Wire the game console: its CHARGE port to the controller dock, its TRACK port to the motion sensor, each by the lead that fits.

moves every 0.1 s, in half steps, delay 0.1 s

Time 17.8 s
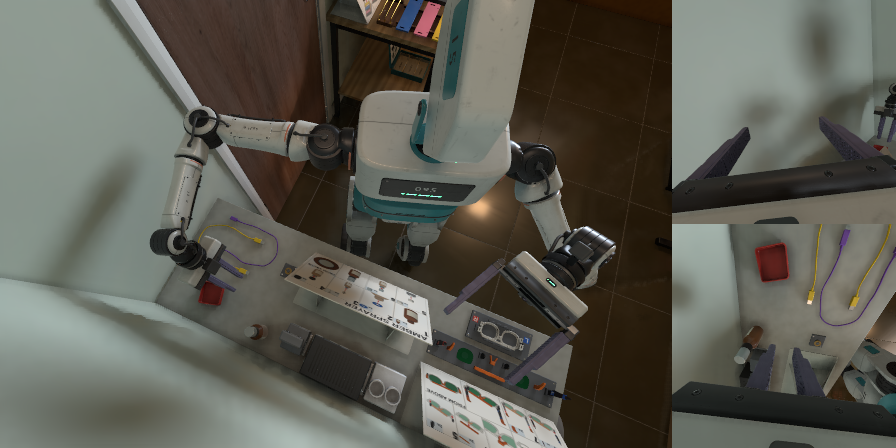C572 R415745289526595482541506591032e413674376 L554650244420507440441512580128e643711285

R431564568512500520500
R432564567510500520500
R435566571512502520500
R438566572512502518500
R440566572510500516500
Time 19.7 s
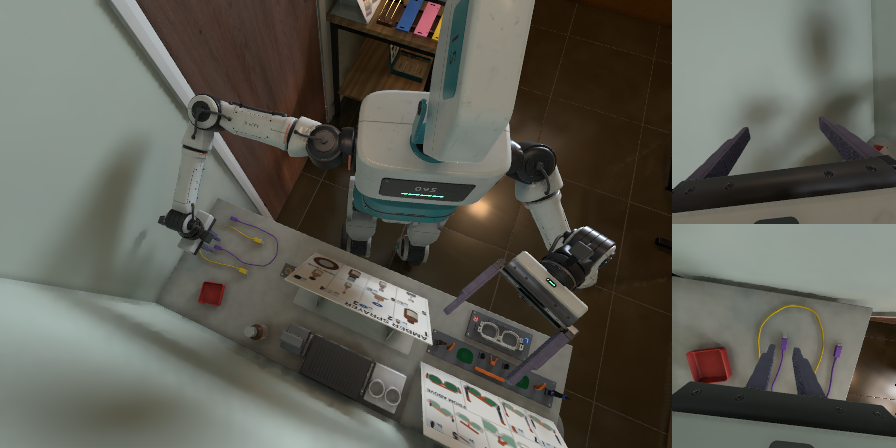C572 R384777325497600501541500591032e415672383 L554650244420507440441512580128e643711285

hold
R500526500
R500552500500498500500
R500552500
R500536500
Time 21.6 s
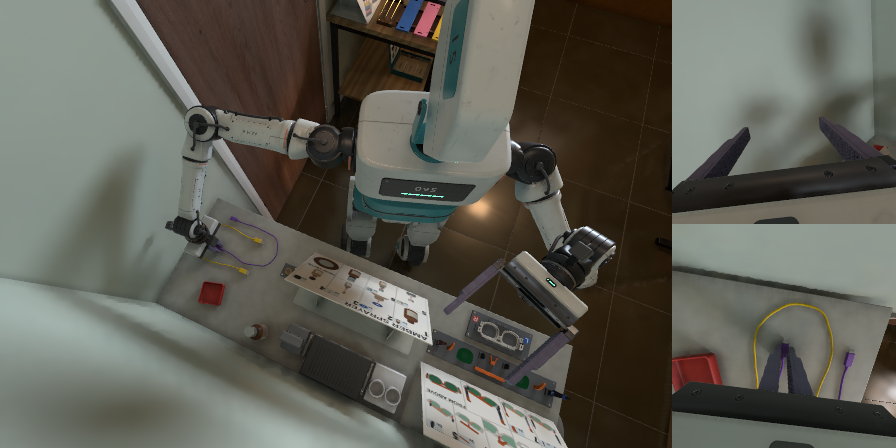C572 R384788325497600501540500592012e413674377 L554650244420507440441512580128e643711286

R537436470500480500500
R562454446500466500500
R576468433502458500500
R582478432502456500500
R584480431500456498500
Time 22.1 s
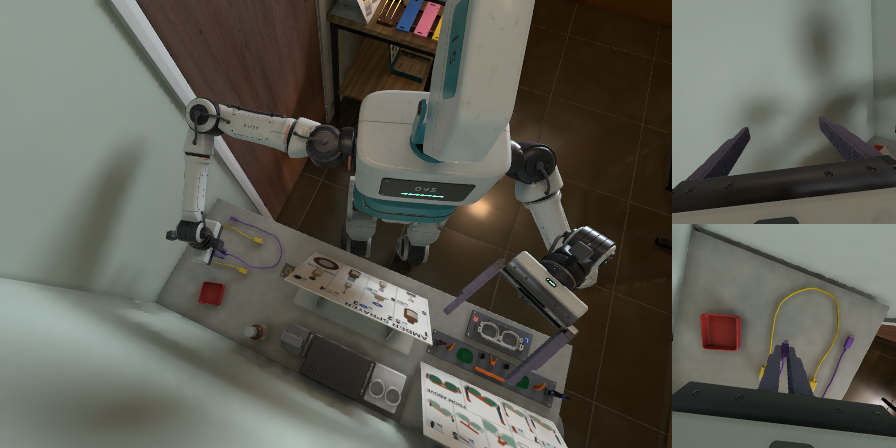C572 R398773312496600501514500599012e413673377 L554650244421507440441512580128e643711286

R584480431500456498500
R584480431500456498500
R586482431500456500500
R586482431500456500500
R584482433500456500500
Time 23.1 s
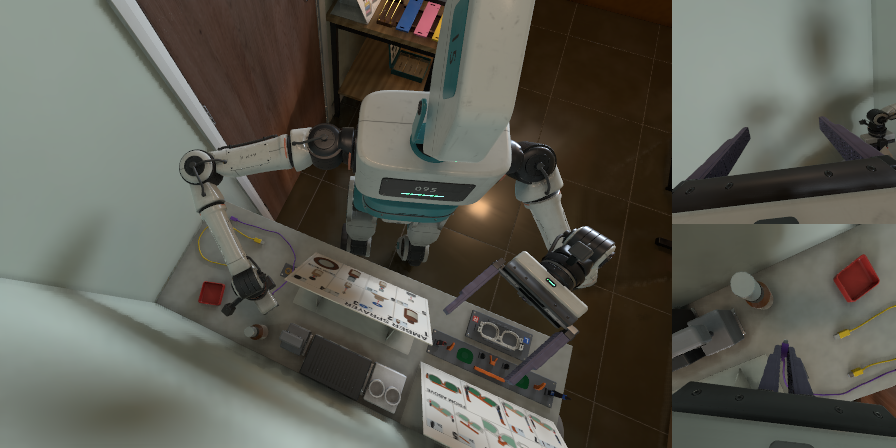C572 R443764275497600498437500577012e413679339 L554650244421507440441512580128e643711286

R598494449498462500500
R599504455498464498500
R598518459500468498500
R593538464500474498500
R586554472498478500500e553524430
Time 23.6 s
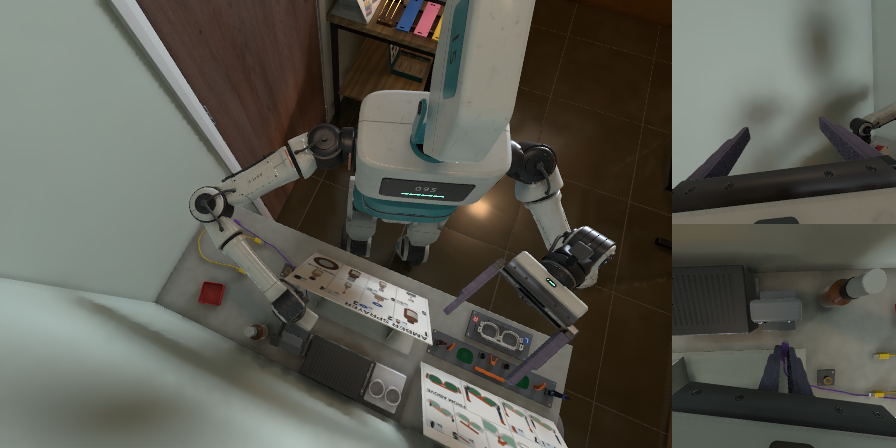C572 R467764262498600498416500554012e421683321 L554650244421507440441512580128e643711286

R573558478498484500500
R559554481498488498500
R535546482500492498500
R513534483
R502518489
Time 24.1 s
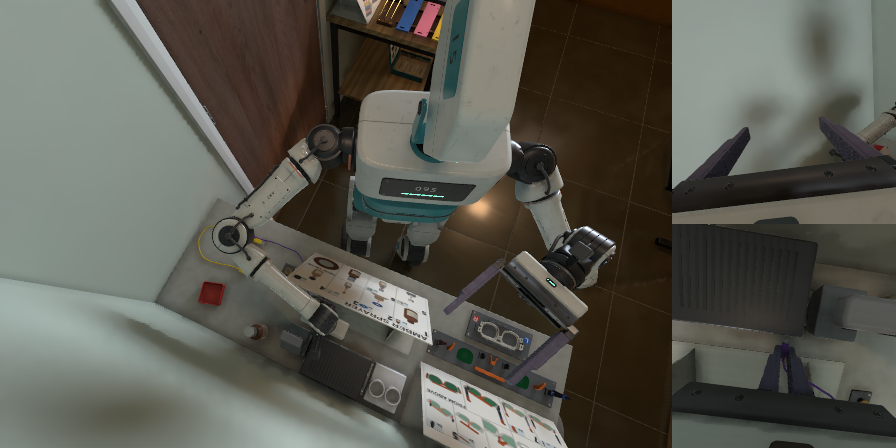C572 R485779255498600497409500541012e433690306 L554650244421507440441512580128e643711286

hold
hold
hold
hold
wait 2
R499498494
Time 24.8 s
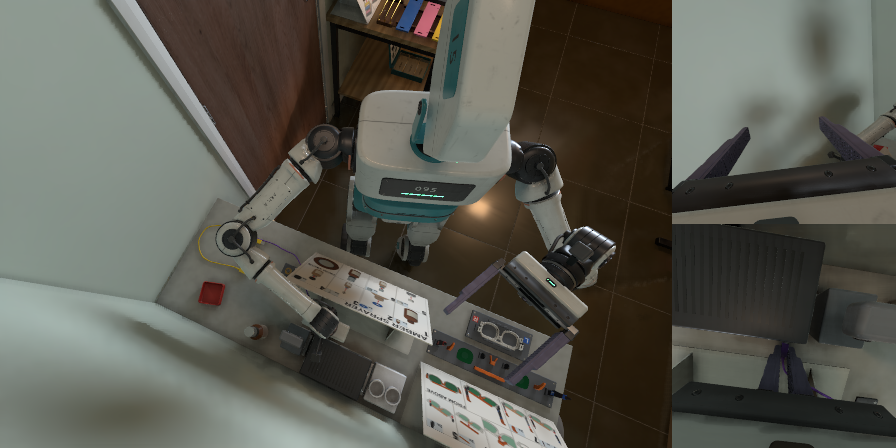C572 R485781254499600497409500541012e433691306 L554650244420507440441512580128e643711286

R498498488
R495500485500498500500
R495500487
R493500485496500501500
R492500481
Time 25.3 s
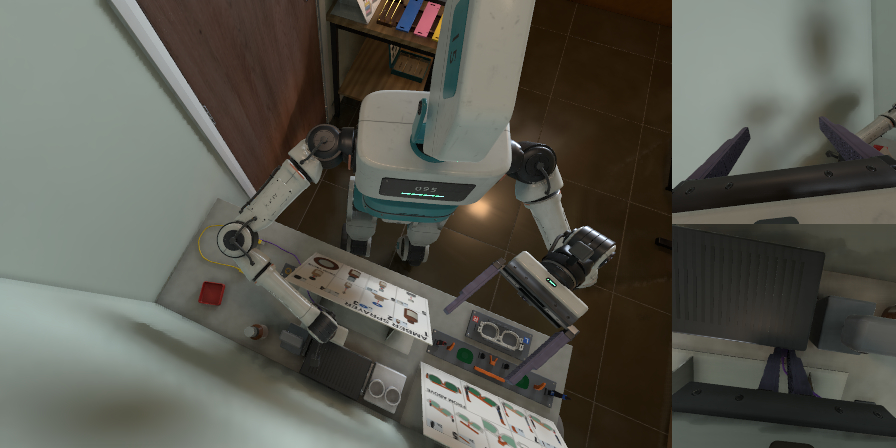C572 R484781252499600497409500540012e434691305 L554650245420507440441512580128e643711286

R489500476493500504500
R488500474
R490500473
R492500479492502502500
hold
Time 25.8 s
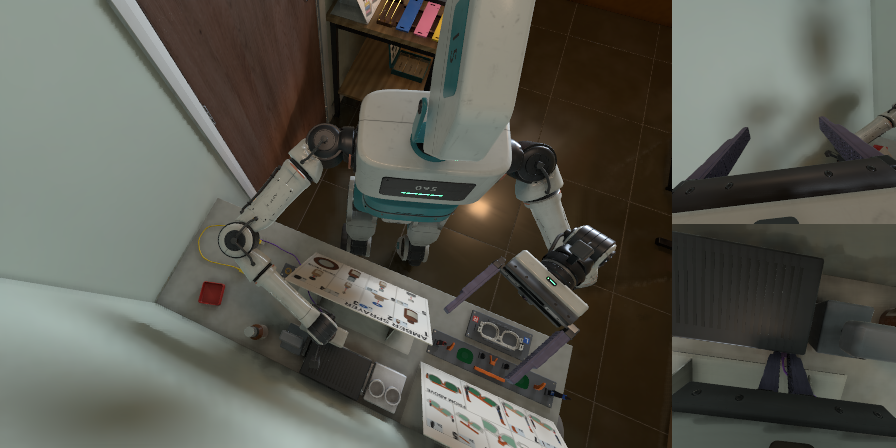C572 R483781251498600497409499540012e435691304 L554649245420507440441512580128e643711286

hold
R496500491498500500500
R500498502500500500500
R503500503500500500500
hold
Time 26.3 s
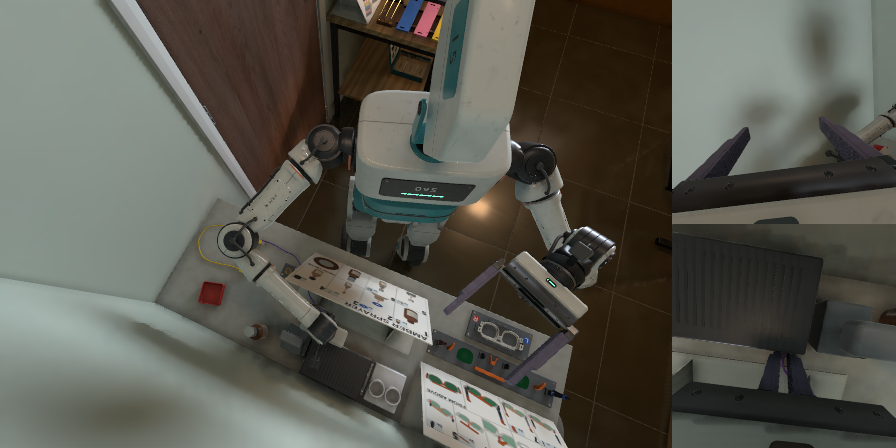C572 R483781251498600497409500541012e434691305 L554650244420507440441512580128e643711286

hold
R502498502500500500520
hold
hold
R500500502
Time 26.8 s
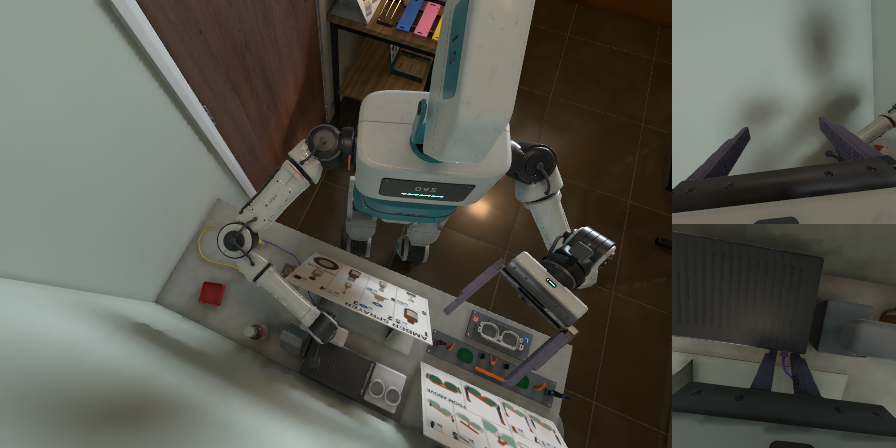C572 R484780251498600496409500541032e435691305 L554650244420507440441512580128e643711286

hold
hold
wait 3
R493470506502502500492
R484444514502506500500
R458454533500514500500
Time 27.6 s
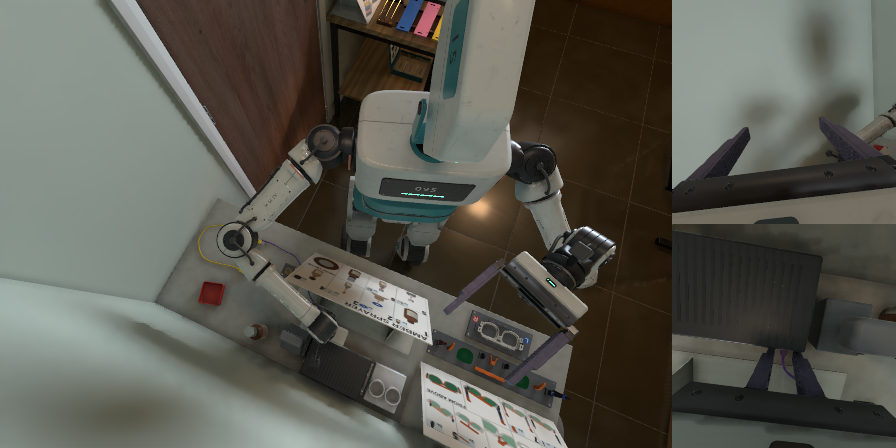C572 R483778252498600497409499541032e434690305 L554650244420507440441512580128e643711286

R432482553500524500500
R414500559500530498500e440484576
R410508556502534498500
R406506548502540500500
R403504545502544500500
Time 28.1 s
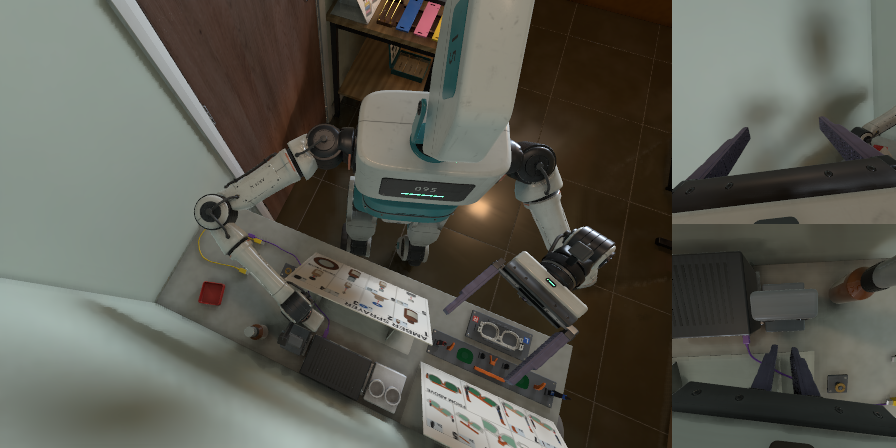C572 R463773266498600497423501564024e418684327 L554650244420507440441512580128e643711286

R407502552502548500500
R417500562502550500500
R430500576500548502500
R441504588500548502500
R448504593502546500500
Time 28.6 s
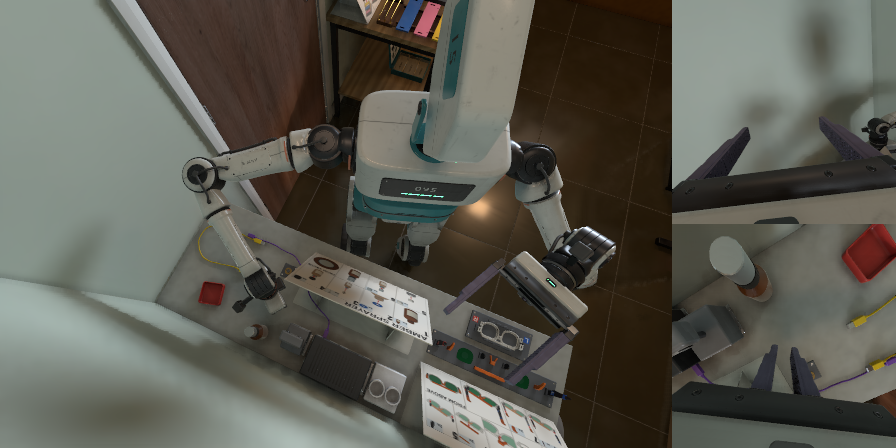C572 R441773284497600498459500591024e411680352 L554650244420507440441512580128e643711286

R450504594502544500500
R450506594502544500500
R448506595502544500500
R448506593500542500500e516474593
R448508593500540500500e522474594
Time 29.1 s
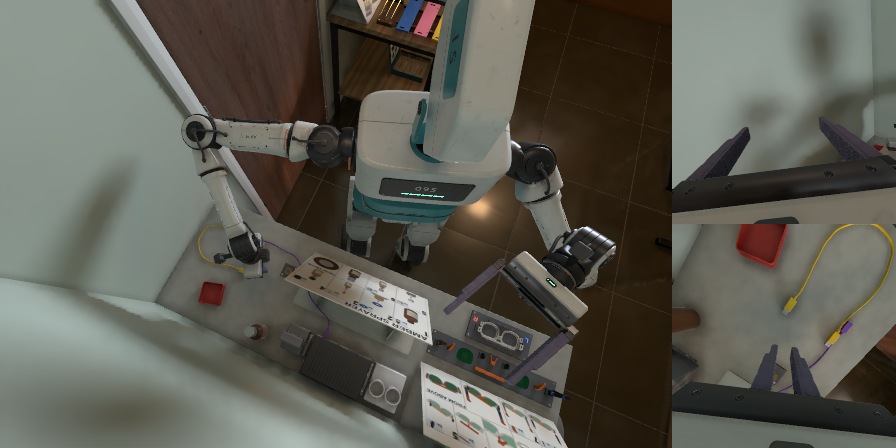C572 R428775310498600500500500600024e413672378 L554650244420507440441512580128e643711286

R450508592500540498500e528474582
R452508590502540500500e528472574
R458508574502534500500
R466506554500524500500
R482504532500512500500
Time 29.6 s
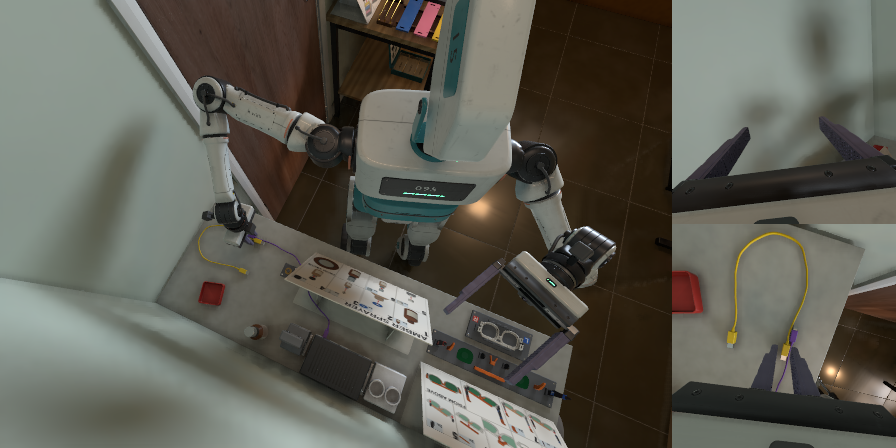C572 R416777333498600500534500594024e421666395 L554650245420507440441512580128e643711286

R494500509
hold
hold
hold
R489514515502498500500
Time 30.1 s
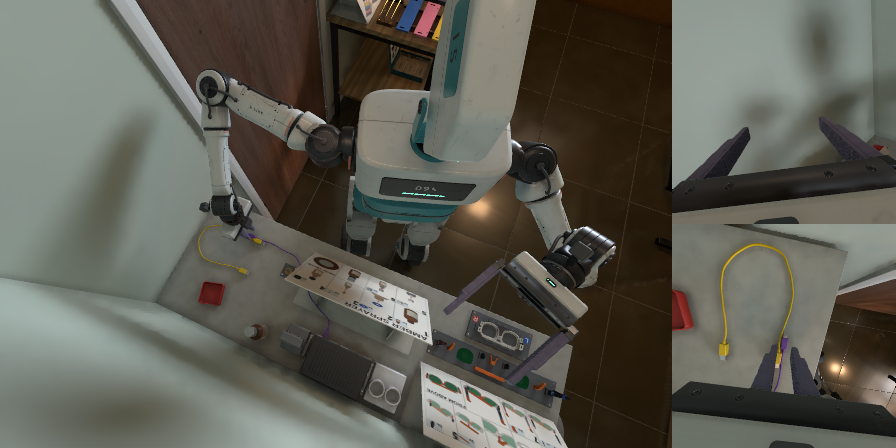C572 R414777335498600500537500593024e421666396 L554650244420507440441512580128e643711286

R478528529
R467536540500498500500
R466534540
R475528528
R488524513
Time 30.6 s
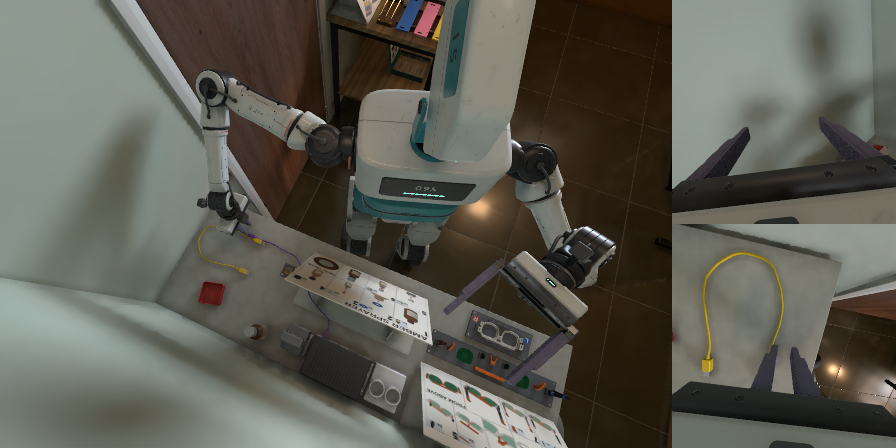C572 R408784343499600501536500593024e421665396 L554650244420507440441512580128e643711286

R497516503
R499508496
R496502489e496510493
R492500479e494510489
R490500473e493514487
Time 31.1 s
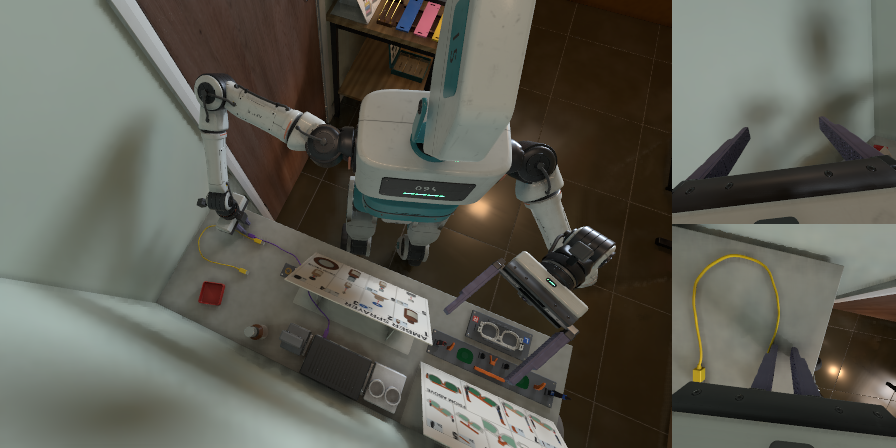C572 R406788343499600501536500593024e420667394 L554650244420507440441512580128e643711286

R495500475e493510485
R506500482
R519500486
R530500488
R534500487
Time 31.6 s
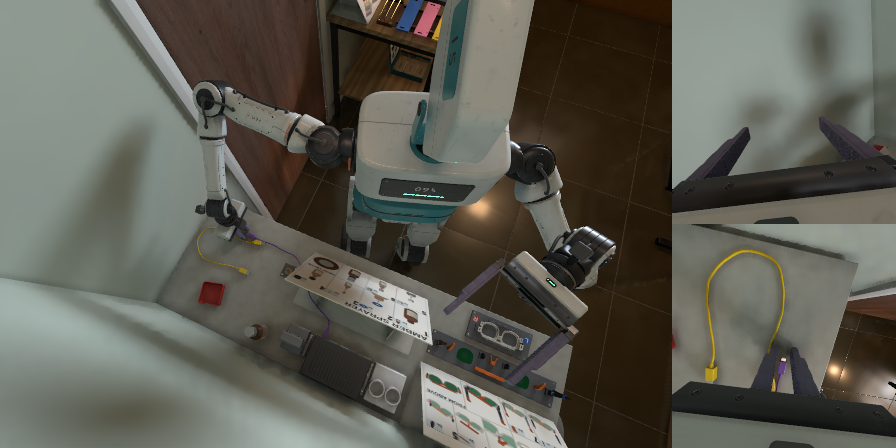C572 R407788338499600501536500593024e419669391 L554650244420507440441512580128e643711285

R530500489
R525500493
R516500497
hold
hold
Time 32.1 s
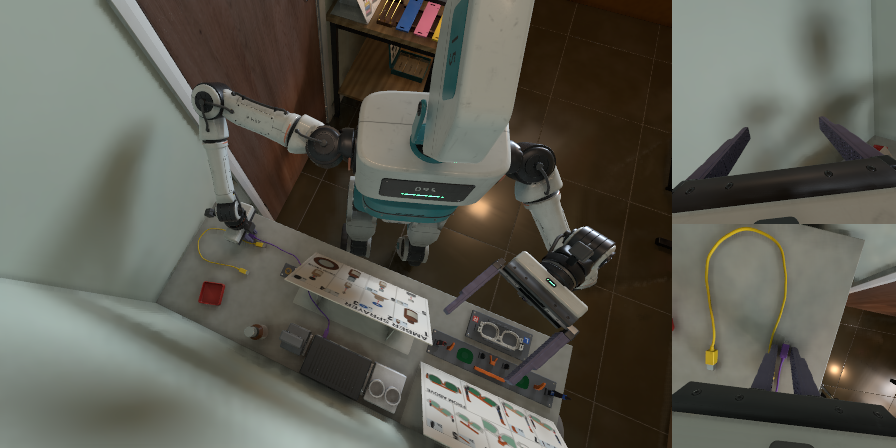C572 R414788335498600501536500593024e418669390 L554650244420507440441512580128e643711285

R500500500
hold
hold
R500500500500500500476
hold
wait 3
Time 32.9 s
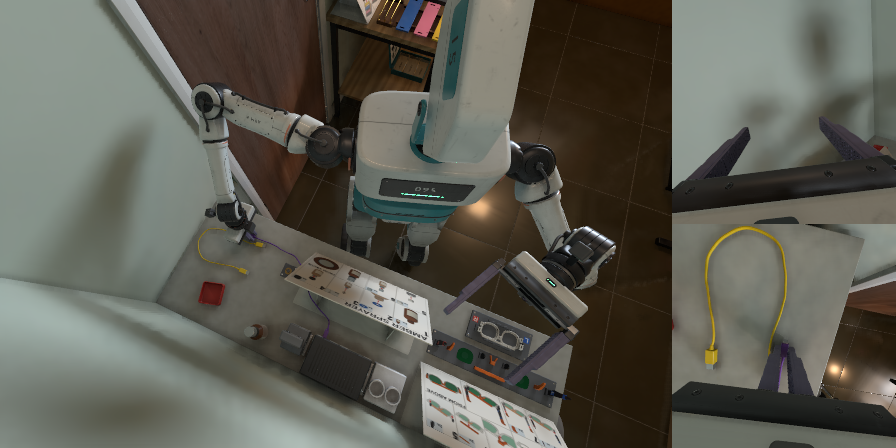C572 R414788335499600501536500593012e418669390 L554650244420507440441512580128e643711285

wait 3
R500466500
R500432498
R505410493500498500500e524484546
R513404483500496500500e520488537
R528418457500490500500e503500505
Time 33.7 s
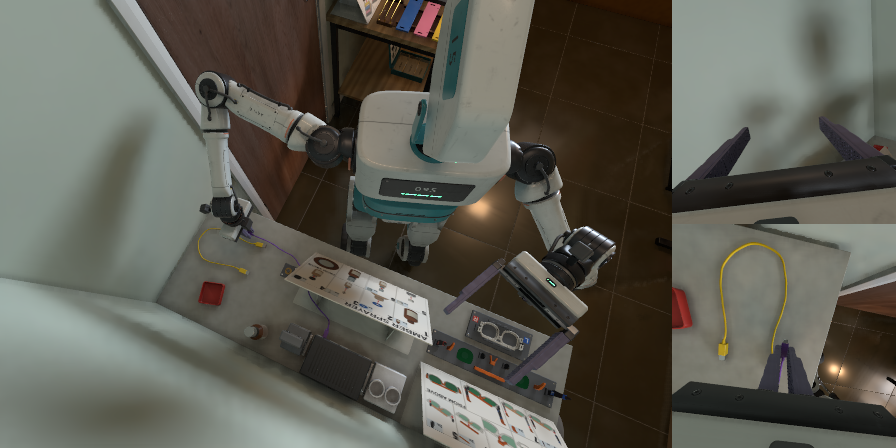C572 R415772334498600500535500594012e423665398 L554650244420507440441512580128e643711286

R543440434502484500500
R552456417502480500500
R555466413500478498500
R557472412500478498500
R557472410500478500500
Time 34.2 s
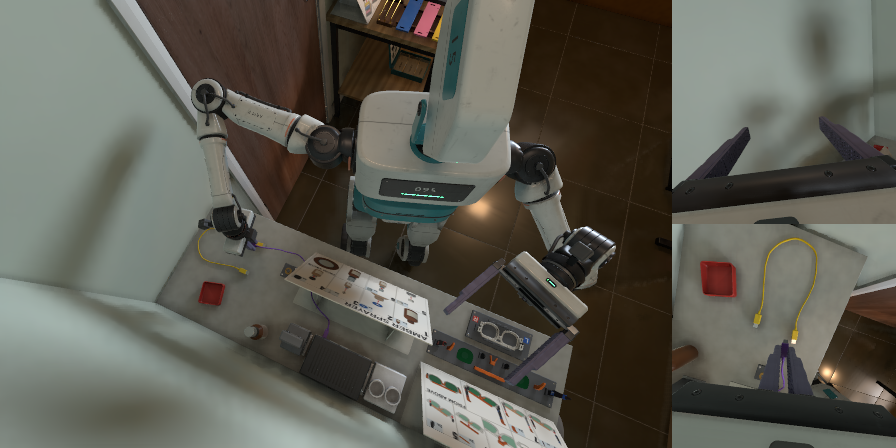C572 R426758315498600501519500598012e415670383 L554650244421507440441512580128e643711285

R556472408500478500500
R557472410500480500500
R557472412500480500500
R557472412498478500500
R557472412498478498500e509512396
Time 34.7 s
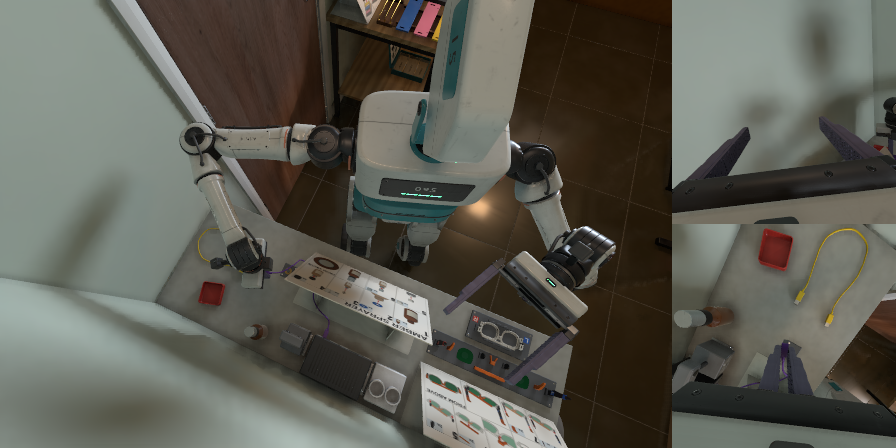C572 R441751290498600501499499600012e411678354 L554650244421507440441512580128e643711285

R559474414500478498500e517504396
R566480417500476500500
R571486422498476500500
R576488425498476500500
R581492430498474500500
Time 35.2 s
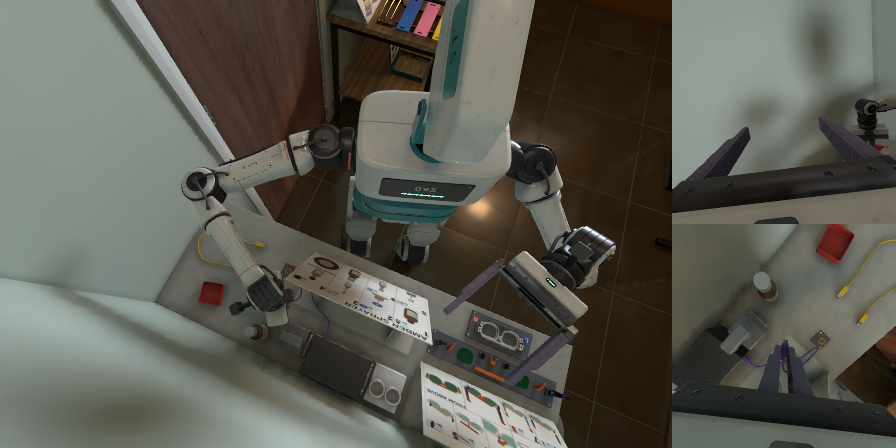C572 R456745269498600501480499598012e416679331 L554650244421507440441512580128e643711285

R587498437498474500500
R590502440498474498500
R592506444498474498500
R593510446500472498500
R594516450500472500500
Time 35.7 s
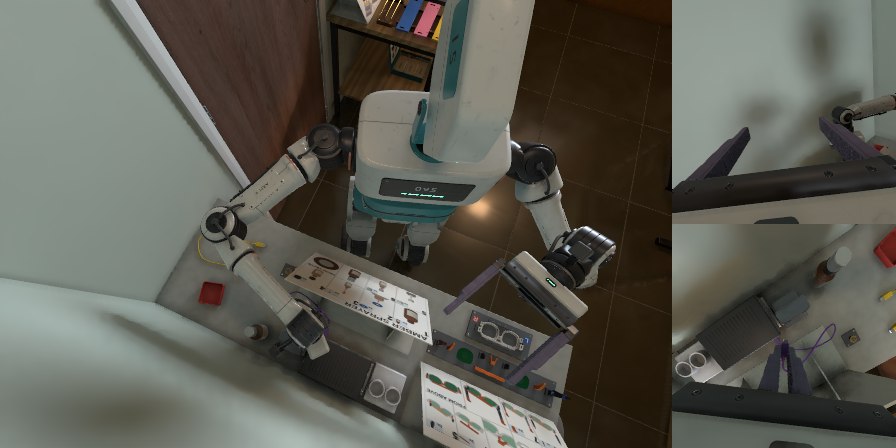C572 R482745249498600500454499589012e435682303 L554650244421507440441512580128e643711285

R597520455498472500500
R598526459498472498500
R596530463498472498500
R595536468498470498500
R594542472498470498500
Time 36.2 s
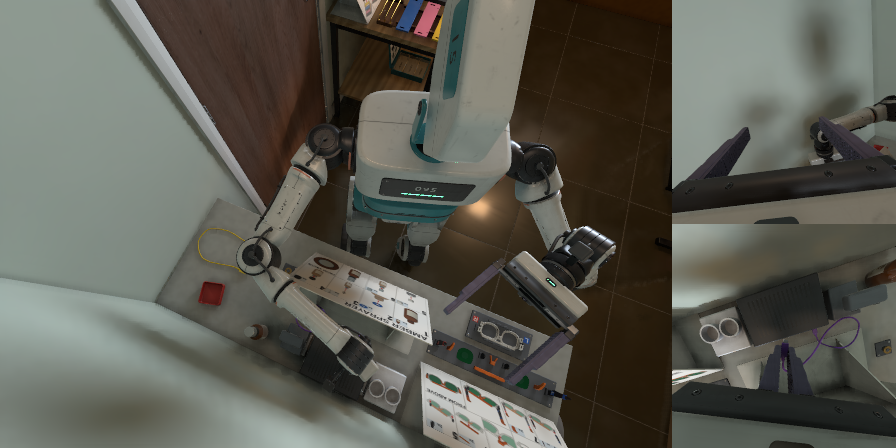C572 R508752237498600500432499573012e457685288 L554650244421507440441512580128e643711285

R590554479498470498500
R583564488498470498500
R575576496498470500500
R566580502500472500500
R550570504500478498500
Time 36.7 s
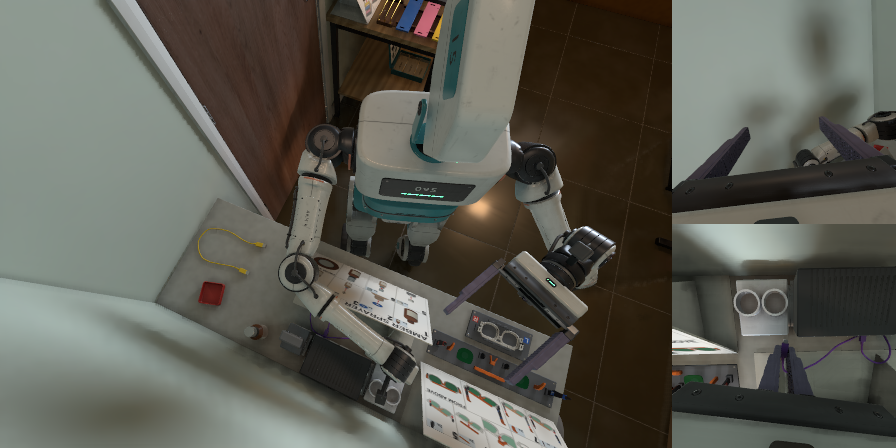C572 R531769233498600500414499551012e478693283 L554650244421507440441512580128e643711285

R535554501498484498500
R517542492498490498500
R505532485
R499518488500498500500
hold
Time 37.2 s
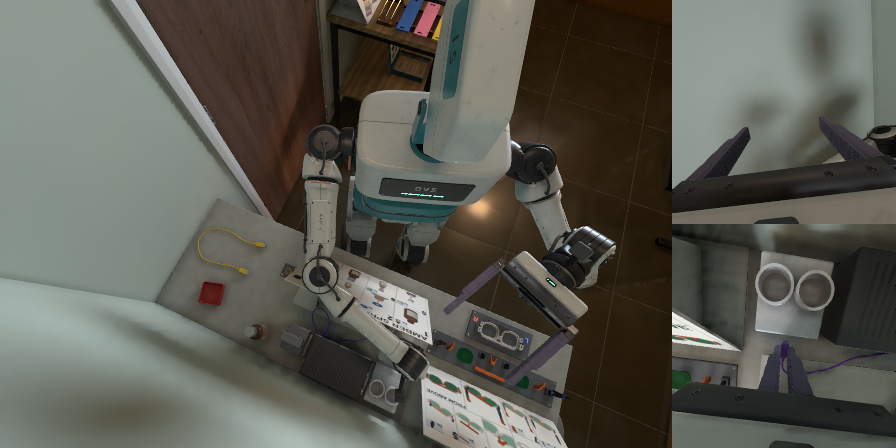C572 R537781231499600499409500541012e486698284 L554650244421507440441512580128e643711285

hold
hold
hold
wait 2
R497498495
R494498491
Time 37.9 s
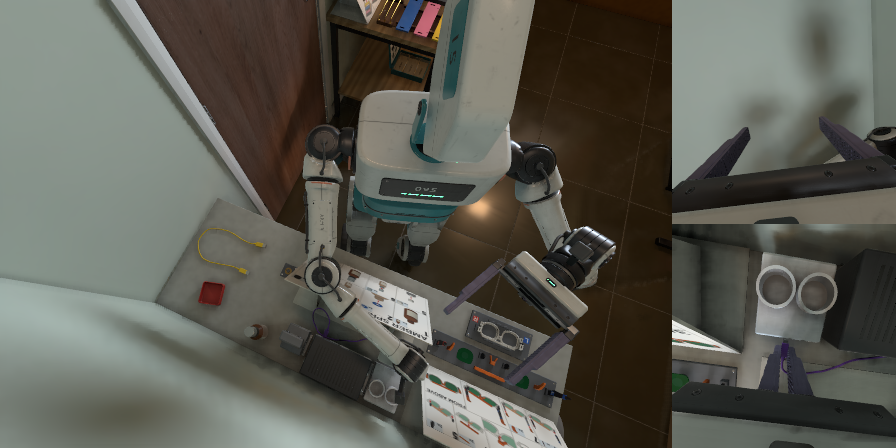C572 R537781231499600499409499541012e486698284 L554650244420507440441512580128e643711286

R496498493500500498500
R499498494
R496500491
R496500489498500500500
R493500485497500503500
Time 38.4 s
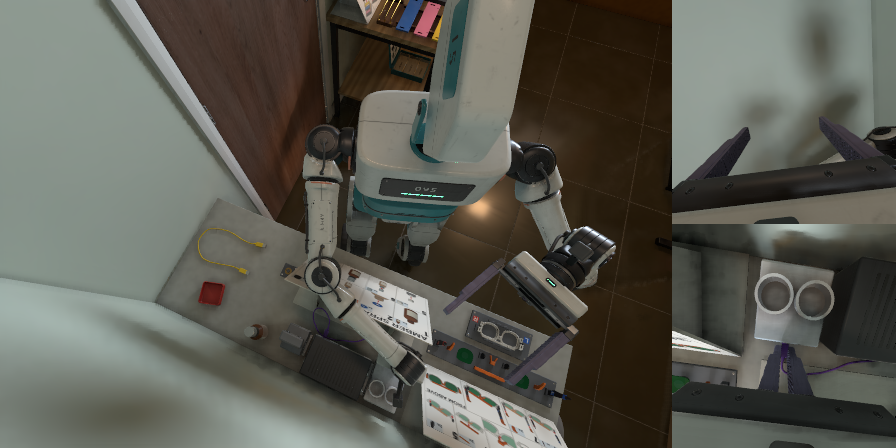C572 R536781229500600499409500541012e486698284 L554650244420507440441512580128e643711286

R492500481
R489502478494502501500
R488502474492502502500
R488502474
hold
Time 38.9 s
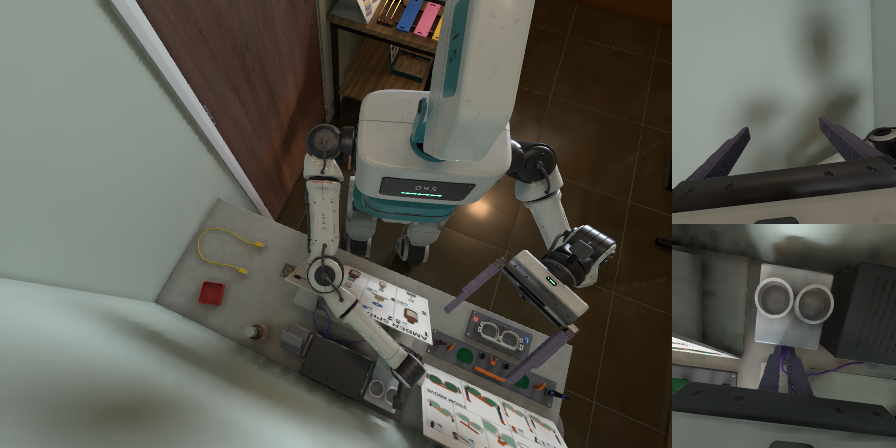C572 R535781227499600498409500541012e488698284 L554649245420507440441512580128e643711286

R490502480492500502500
hold
hold
R494500493498500500500
R498500502500500500500
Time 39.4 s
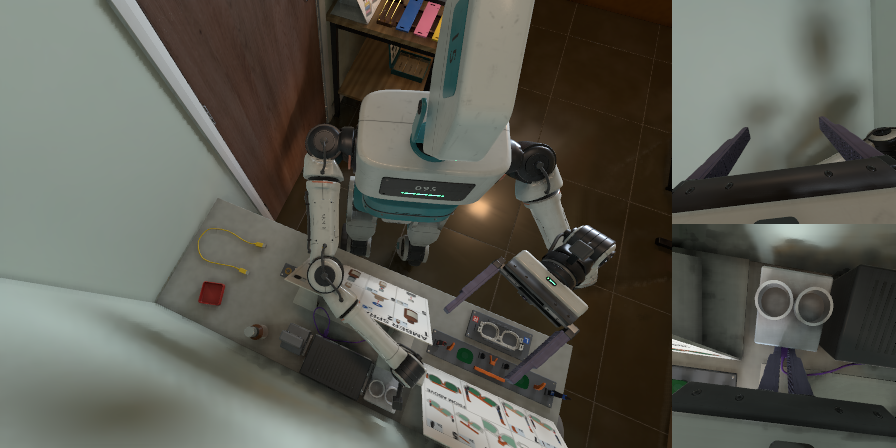C572 R535781227499600498409500541012e487698284 L554650245420507440441512580128e643711286

R501500504
hold
hold
hold
R501500504502500500520
hold
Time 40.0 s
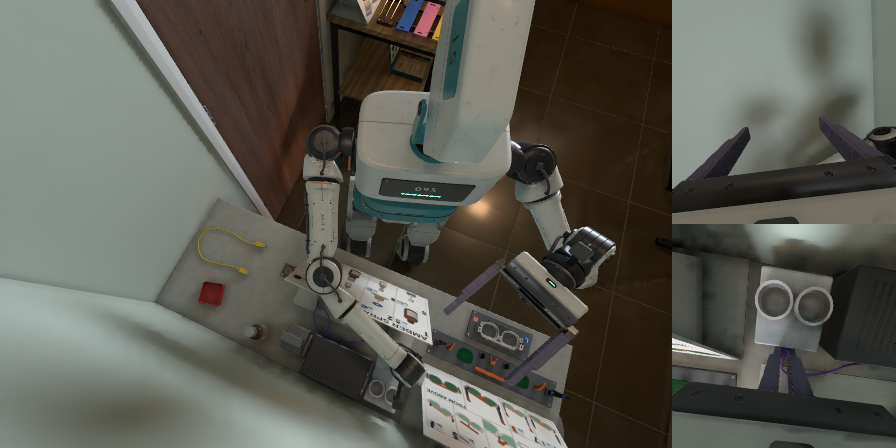C572 R535781227499600498409500540012e487698284 L554650244420507440441512580128e643711285

hold
hold
hold
hold
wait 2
R495466505500500500503
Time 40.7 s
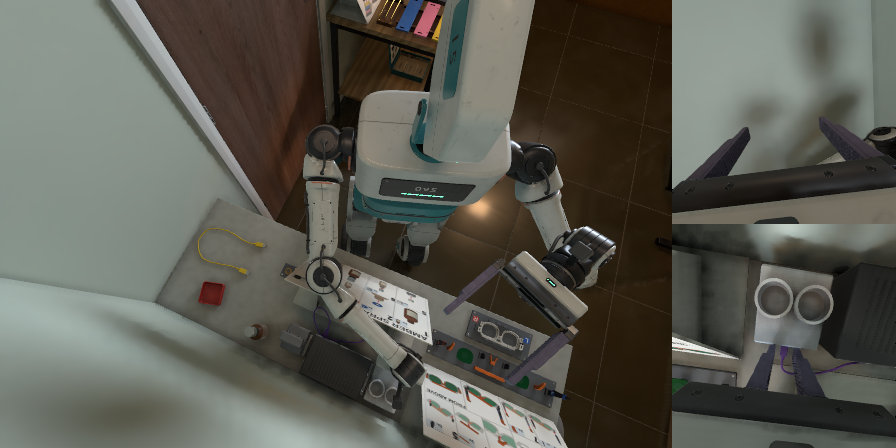C572 R535781228499600498409500540032e487698284 L554650244420507440441512580128e643711286

R484436512
R457430528500502500500
R432444545
R415458553502498500500
R408472556502494500500
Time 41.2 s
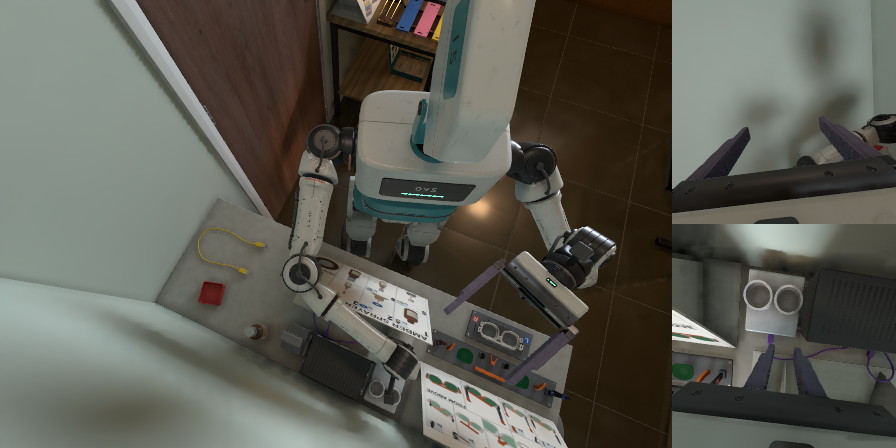C572 R527767234499600497409500541035e471692284 L554650244420507440441512580128e643711286

R401484552502488500500
R397492546502484500500e403484545
R397498542504480501500
R394500541504478501500
R394504541502476502500
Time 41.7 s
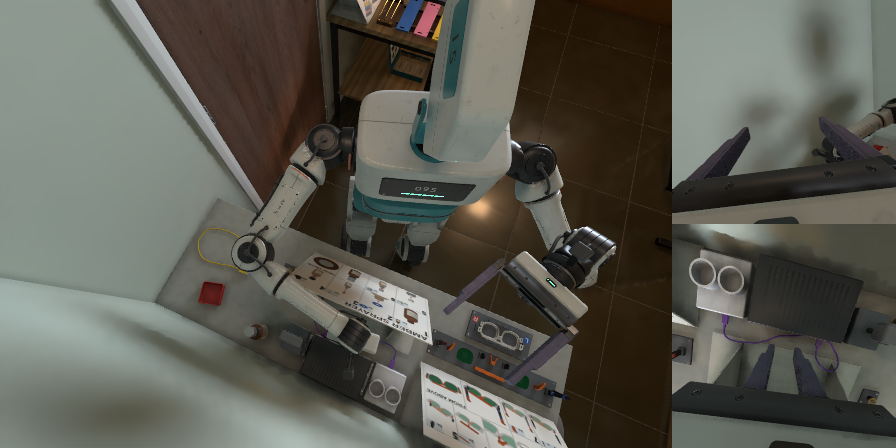C572 R501763248500600498405501530035e443688296 L554650244420507440441512580128e643711286

R396506538502474500500
R396510538502472500500
R396512538502470502500
R395518536500466502500
R397522536500462500500
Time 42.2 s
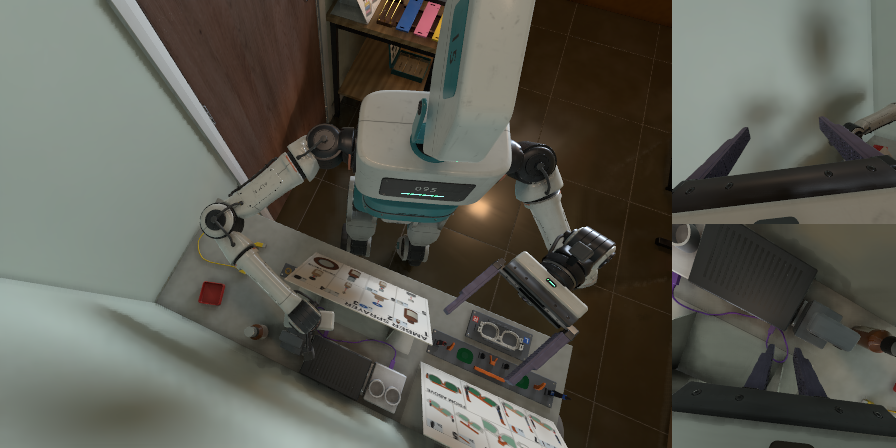C572 R470765260500600498400500502035e421685321 L554650244420507440441512580128e643711286

R398526538502460500500
R400530541502456502500
R406530548500452502500
R412526559500450500500
R424520575500450500500
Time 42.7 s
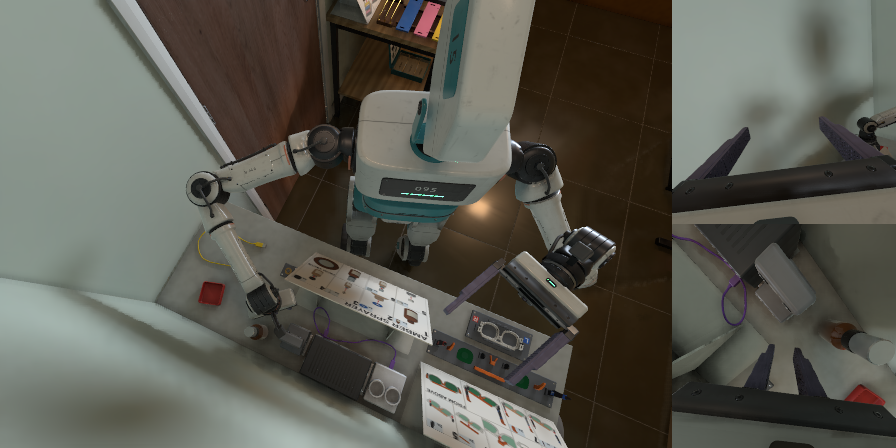C572 R443773273501600499408500462035e413683342 L554650244420507440441512580128e643711286

R435516587500448502500
R449510597500448502500
R458506603502450500500
R463506606502452500500
R465506606500452500500e508468594
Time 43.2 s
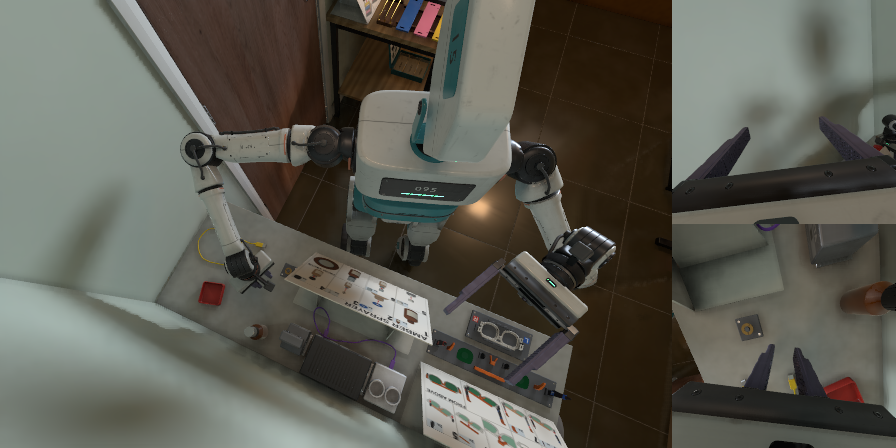C572 R429776299500600500436500423035e411675367 L554650244420507440441512580128e643711286

R465504606500452500500e517468592
R466504601500454500500e523466587
R472504588502462502500e522468567
R479502566502470500500e519474549
R489502535502484500500
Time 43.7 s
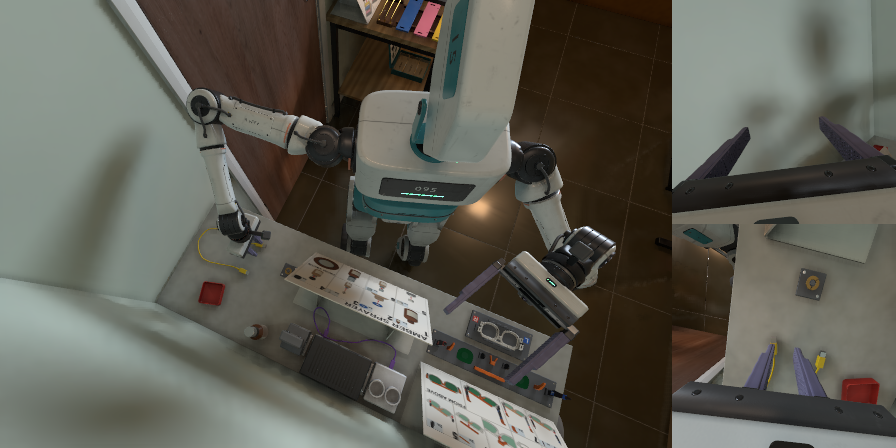C572 R421777325500600500471500404035e417666388 L554650245420507440441512580128e643711286

R496500509
hold
R500500500
hold
hold
hold
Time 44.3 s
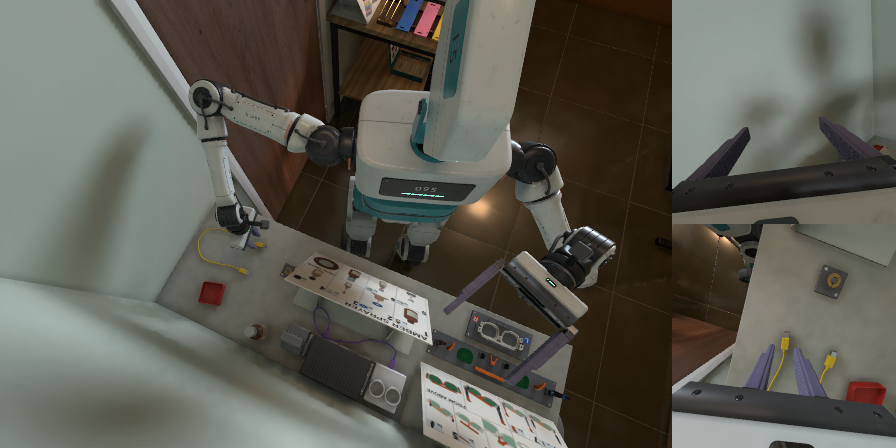C572 R420777328500600500475500403035e418666389 L554650244420507440441512580128e643711286

R500526498500498500500
R500552498
R500552498500498500500
R500536500
R500516500
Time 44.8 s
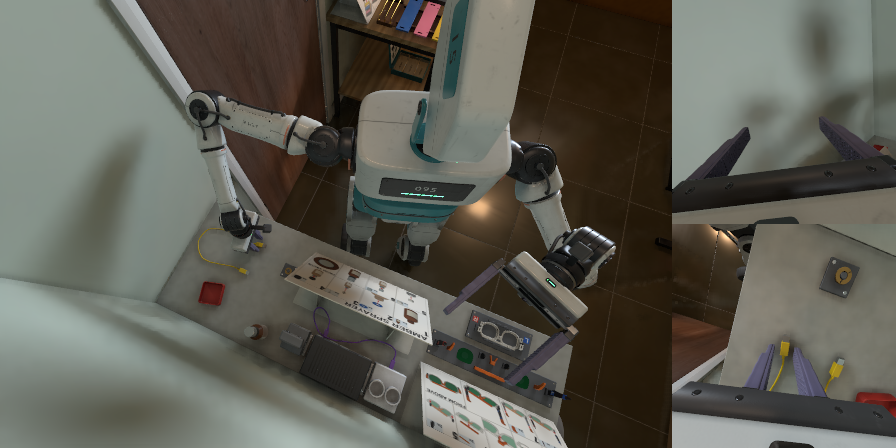C572 R420786328500600500476500403035e415668384 L554650244420507440441512580128e643711286

hold
R500500500
hold
R500500500500500500465
hold
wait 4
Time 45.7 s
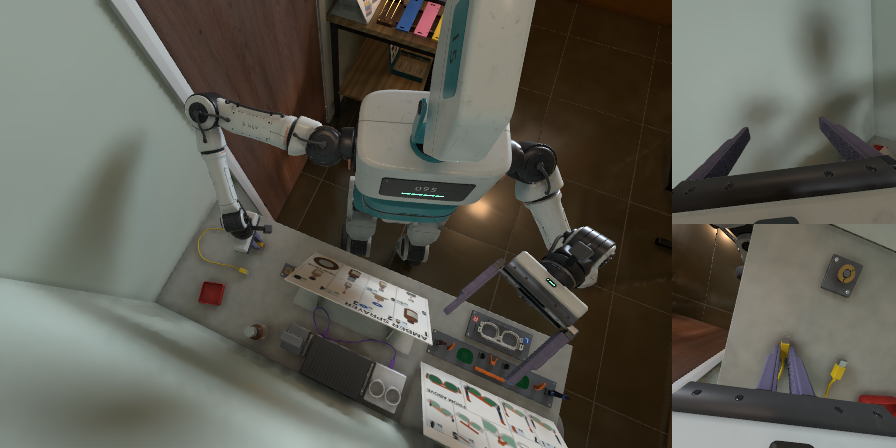C572 R420788328500600500476500403014e415669382 L554650244420507440441512580128e643711286

hold
hold
R504470499
R511440496
R539436480e507496525
R565450462500502500500
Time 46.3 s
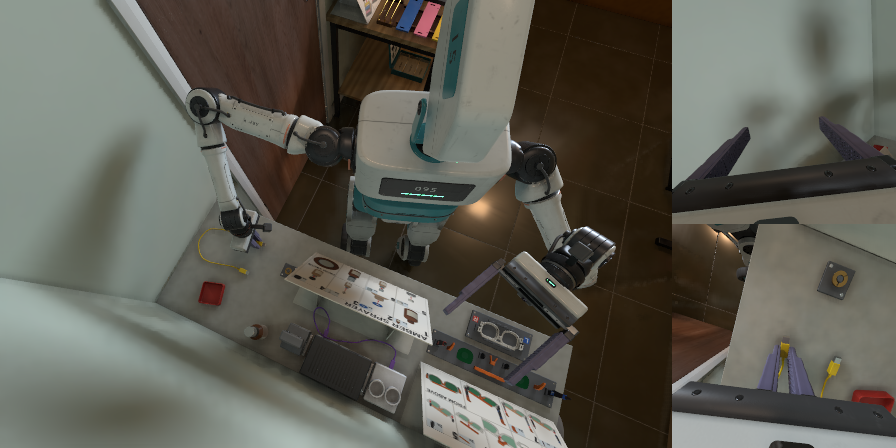C572 R421781327500600500476500403014e416667386 L554650244420507440441512580128e643711286

R574464443500512500500
R564474435500526500500
R531478432500546500500
R496482433500562498500
R478484435500568498500
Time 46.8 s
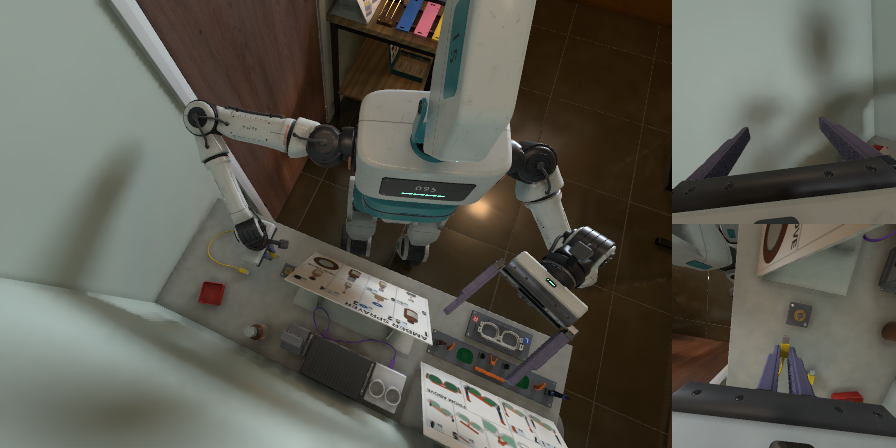C572 R435771310500600500452500412014e412673374 L554650244421507440441512580128e643711286

R476484436500570500500
R484484432498570502500
R495484429498570502500
R505486427498570500500
R515488427498568500500
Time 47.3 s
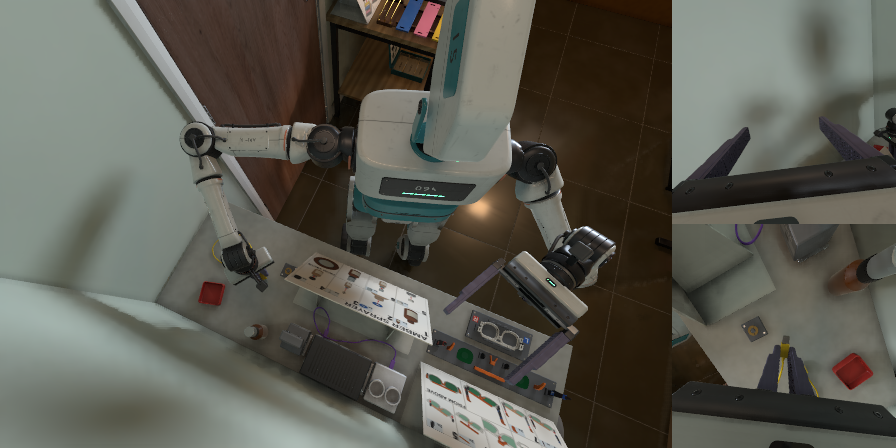C572 R431766292500600500408500460014e411677359 L554650244421507440441512580128e643711286

R535494431500568500500
R555504439500568500500
R573516450498560500500
R585528459498548500500
R591538464500534500500e525524423
